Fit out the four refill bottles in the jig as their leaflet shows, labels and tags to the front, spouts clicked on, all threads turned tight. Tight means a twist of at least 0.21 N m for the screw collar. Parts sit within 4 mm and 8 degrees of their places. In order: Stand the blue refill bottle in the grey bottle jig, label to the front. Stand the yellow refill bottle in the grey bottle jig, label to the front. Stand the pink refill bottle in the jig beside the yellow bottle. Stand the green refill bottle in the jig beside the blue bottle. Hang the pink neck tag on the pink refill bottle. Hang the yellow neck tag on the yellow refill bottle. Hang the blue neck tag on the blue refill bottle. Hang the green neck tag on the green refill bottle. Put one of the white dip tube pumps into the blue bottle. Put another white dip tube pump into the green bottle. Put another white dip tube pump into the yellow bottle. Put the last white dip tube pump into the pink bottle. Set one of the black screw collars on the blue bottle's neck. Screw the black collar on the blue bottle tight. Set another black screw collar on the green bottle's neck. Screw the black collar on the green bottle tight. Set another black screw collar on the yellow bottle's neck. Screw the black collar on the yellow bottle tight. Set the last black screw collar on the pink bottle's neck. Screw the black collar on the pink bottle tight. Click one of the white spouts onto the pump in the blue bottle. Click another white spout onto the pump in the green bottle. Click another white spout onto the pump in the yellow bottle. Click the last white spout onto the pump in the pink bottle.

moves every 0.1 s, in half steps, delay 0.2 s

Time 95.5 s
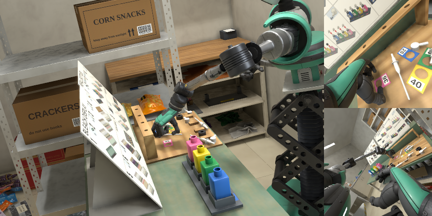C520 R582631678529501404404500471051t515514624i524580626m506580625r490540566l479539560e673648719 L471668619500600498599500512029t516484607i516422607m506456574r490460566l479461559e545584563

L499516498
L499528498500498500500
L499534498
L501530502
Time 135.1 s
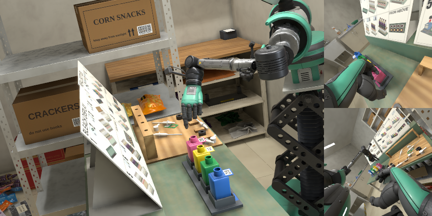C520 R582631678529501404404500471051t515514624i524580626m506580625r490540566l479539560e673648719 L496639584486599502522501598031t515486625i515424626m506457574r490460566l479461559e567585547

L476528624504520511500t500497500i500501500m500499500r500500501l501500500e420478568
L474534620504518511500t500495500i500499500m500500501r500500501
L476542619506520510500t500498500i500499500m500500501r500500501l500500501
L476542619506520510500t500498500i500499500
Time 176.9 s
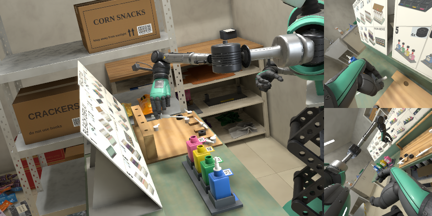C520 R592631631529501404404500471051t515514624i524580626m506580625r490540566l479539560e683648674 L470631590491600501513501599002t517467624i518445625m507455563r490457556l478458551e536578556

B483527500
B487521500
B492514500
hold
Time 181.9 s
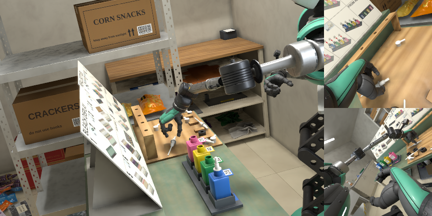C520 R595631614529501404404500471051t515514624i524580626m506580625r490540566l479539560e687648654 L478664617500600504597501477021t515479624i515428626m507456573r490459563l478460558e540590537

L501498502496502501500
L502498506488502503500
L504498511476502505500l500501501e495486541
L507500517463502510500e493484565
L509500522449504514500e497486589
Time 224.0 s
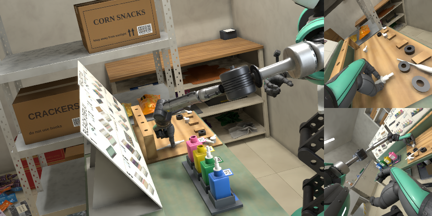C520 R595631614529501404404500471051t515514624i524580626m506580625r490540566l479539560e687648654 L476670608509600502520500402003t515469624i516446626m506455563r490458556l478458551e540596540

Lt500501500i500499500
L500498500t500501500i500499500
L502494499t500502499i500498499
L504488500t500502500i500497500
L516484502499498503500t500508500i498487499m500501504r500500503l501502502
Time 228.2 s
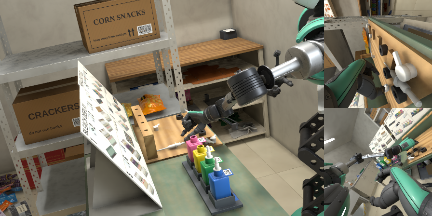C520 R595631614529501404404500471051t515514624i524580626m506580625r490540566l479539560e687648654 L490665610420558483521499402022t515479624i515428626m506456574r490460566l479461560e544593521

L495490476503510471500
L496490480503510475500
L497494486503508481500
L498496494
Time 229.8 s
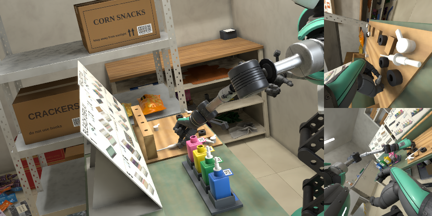C520 R595631614529501404404500471051t515514624i524580626m506580625r490540566l479539560e687648654 L484670605436576491512499401009t515471624i515438626m506456574r490460566l479461560e545588519

Lt500496500i501505500
Lt500499500i500502500
Lt501493498i501508497m500500499r500500498l500500499
Lt501487495i502514494m500500497r500500497l500500497
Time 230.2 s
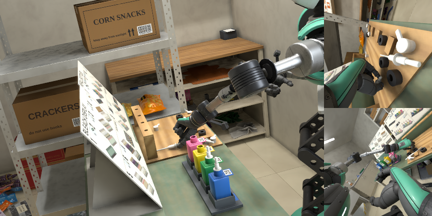C520 R595631614529501404404500471051t515514624i524580626m506580625r490540566l479539560e687648654 L484670605436576491512499401003t515467625i516442626m506456574r490460566l479461560e545588519

Lt502483494i503517493l501500497
L500496500i503515494m500500497r500500497
L500490500t502483495i503516494m500500497r500500497l501499497
L504480500m500500497
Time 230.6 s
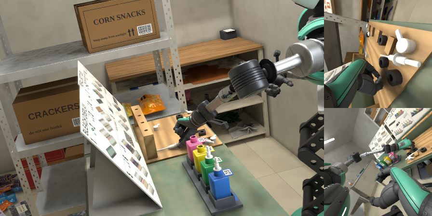C520 R595631614529501404404500471051t515514624i524580626m506580625r490540566l479539560e687648654 L484670605436576491512499401001t515466624i516445625m506456572r490460564l479461557e545588519

L511468500t501489497i501511496m500500497r500500497l500500498
L518450497500498494500t501494498i500507497m500500497r500500497l500500498
L523434489500496485500m500500497l500500498e513452473
L525422477503494475500t501492497i501508497m500500497r500499498l500499498e521444466
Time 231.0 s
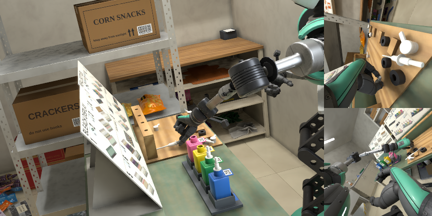C520 R595631614529501404404500471051t515514624i524580626m506580625r490540566l479539560e687648654 L485667605436576491512499401000t515465624i517444626m506456568r490460561l479460555e545585518

L523418465504492466500t501490497i501509497m500500497r500499498e528438461
Re502496499 L515410457504490462500t501487496i502512496l500499499e531448460
L511412451506488457500t501486496i502514495m500499498r499499499l500499499e533482453
Re500502500 L507410446509488451500t502484495i503515494r499499499e532500455
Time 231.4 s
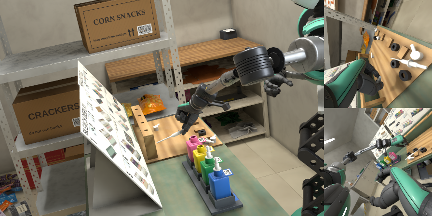C520 R595631614529501404404500471051t515514624i524580626m506580625r490540566l479539560e687648654 L490653600448585491515499401001t515466624i516444625m507456565r490459558l479460552e549575512

L502400441509488447500t502483494i503516493l500499499
L502390435511486442500r500499499
L505386427514486438500r500498499
L506394418517486435500
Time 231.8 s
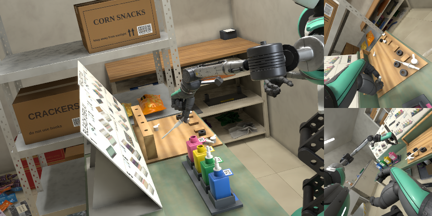C520 R595631614529501404404500471051t515514624i524580626m506580625r490540566l479539560e687648654 L494633588483598494523498403001t515465624i517445625m507455563r490459557l478458551e557572502

L506412407518486437500
L508438396518484437500e512506487
L510464384519484439500e513510484
L513488376521484440500e514520481
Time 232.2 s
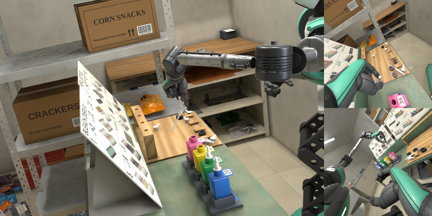C520 R596631614529501404404500471051t515514624i524580626m506580625r490540566l479539560e687648654 L497615575520598505531499405000t516465624i516445625m507455563r490457556l478458551e559572499

L514504383520488447500e509522486
L513516402515490457500e505520491
L507516431512494470500
L504516462506496483500
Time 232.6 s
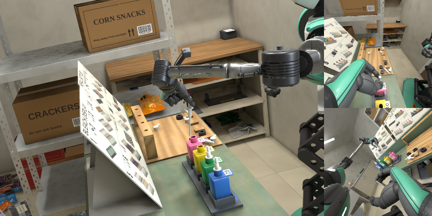C520 R595631614529501404404500471051t515514624i524580626m506580625r490540566l479539560e687648654 L501610552554581523540499408000t516465624i516445625m507455563r490457556l478458551e562576495

L502512484502498493500
L502506495t501489497i502511497
L501502497499500498500t501494498i501506498
Li501507498
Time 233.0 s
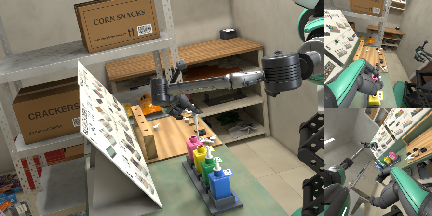C520 R595631614529501404404500471051t515514624i524580626m506580625r490540566l479539560e687648654 L503613543564571529543498410000t515465624i516445625m507455563r490457556l478458551e562578495

hold
Ll500500501
L501500502501500502500
L501504502501500504500
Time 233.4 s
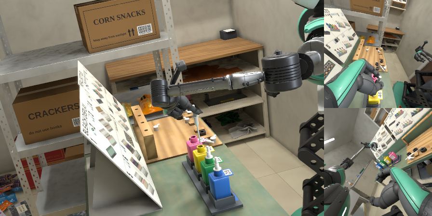C520 R595631614529501404404500471051t515514624i524580626m506580625r490540566l479539560e687648654 L503613543565571529543498410001t516466624i517444626m507455563r490457556l478458551e562578495

L503516501501498504500
L503530501503498503500
L503550501503498503500
L503564501
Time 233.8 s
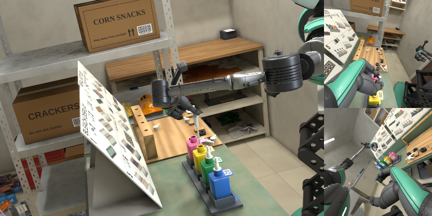C520 R595631614529501404404500471051t515514624i524580626m506580625r490540566l479539560e687648654 L503614543563572530543499410001t516466624i517444626m507455563r490457556l478458552e563579494

L500570500
L500568500
L500560500t501492498i501508497m500500501
L502552499t501493498i501507497l501500500
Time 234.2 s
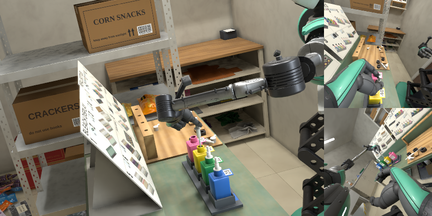C520 R595631614529501404404500471051t515514624i524580626m506580625r490540566l479539560e687648654 L503626543562572531544501410001t516466624i517444626m507455563r490457556l478458552e563582494

L502542499498500501500
L500536500
L500526500
L500518500
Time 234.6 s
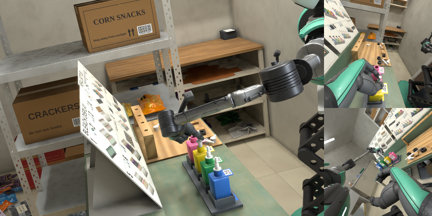C520 R595631614529501404404500471051t515514624i524580626m506580625r490540566l479539560e687648654 L503638543562572531544501410002t516466624i517444625m507455564r490457556l478458551e561585495

hold
L500502500
hold
hold
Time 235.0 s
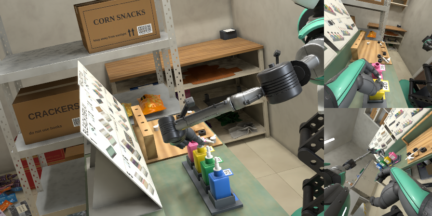C520 R595631614529501404404500471051t515514624i524580626m506580625r490540566l479539560e687648654 L503641543562572531544501410001t516466624i517444625m507455564r490457556l478458551e561586496

L500502500t500496499i500504499
Lt500499500i500501500
Lt500501500i500499500
L500500500t500502500i500498500
L497494499t500502500i500498500
L494486496t500503500i500497500
L490470496499500503500t500508500i499490500m500501503r500501502l500501501
L488452498497498508500t500513500i499485500r500502506l501502505
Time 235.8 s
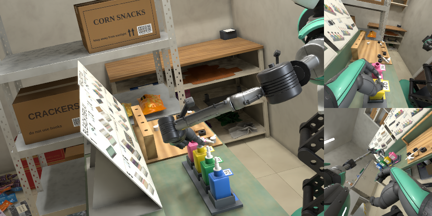C520 R595631614529501404404500471051t515514624i524580626m506580625r490540566l479539560e687648654 L503640543562572531544501410006t516469624i516441625m507455564r490457556l478458551e560586496

L494438511493496514500t499516500i499482500m500503505r500501504l500501504
L504434531490494519500t499511500m500500507r500503504l500501502
L517444560487494522500r500502504l500500502
L529460585486494525500m500499504
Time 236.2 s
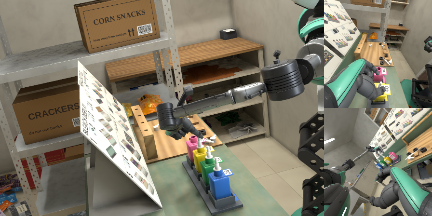C520 R595631614529501404404500471051t515514624i524580626m506580625r490540566l479539560e687648654 L501630545555578529546500411029t515484624i515423625m507457570r490459561l478460555e564583493

L538480607485494527500
L540500618485494527500m500500501r500500502l500500502
L540524618485492527500r500499502
L539546609485492527500
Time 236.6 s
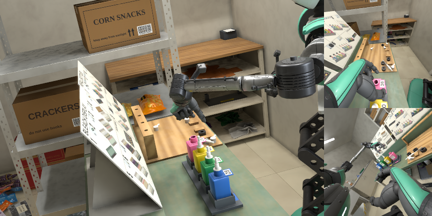C520 R596631614529501404404500471051t515514624i524580626m506580625r490540566l479539560e687648654 L506626561541588522549499413032t515486624i515421625m507456573r490461564l478460557e569582489

L537570599485492527500
L534586592485494527500l501501501
L531596589484494526500e456496537
L531598589484494526500e442492555
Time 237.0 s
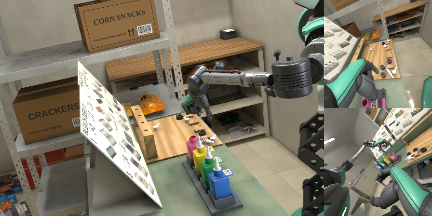C520 R596631614529501404404500471051t515514624i524580626m506580625r490540566l479539560e687648654 L512636582523597513554499416032t515486624i515421625m507456574r490460566l478460559e567582490

L530590581485494523500e441498562
L526578567487494520500
L518558546490494517500
L512540530494496511500
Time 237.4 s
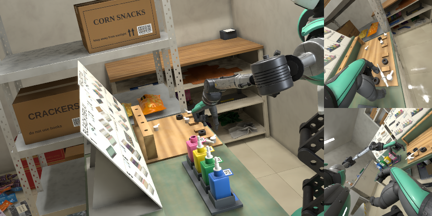C520 R595631614529501404404500471051t515514624i524580626m506580625r490540566l479539560e687648654 L517655599506600503558499419032t515486624i515421625m507456574r490460566l479461559e557581500

L503520514
L500508504
hold
hold
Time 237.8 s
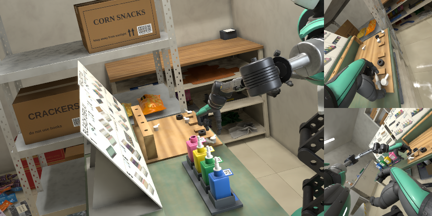C520 R595631614529501404404500471051t515514624i524580626m506580625r490540566l479539560e687648654 L519661604499600499560500420032t515486624i515421625m507456574r490460566l479461559e551583507

hold
hold
hold
L499502498
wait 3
L500516500498500501500t500497500i500503500
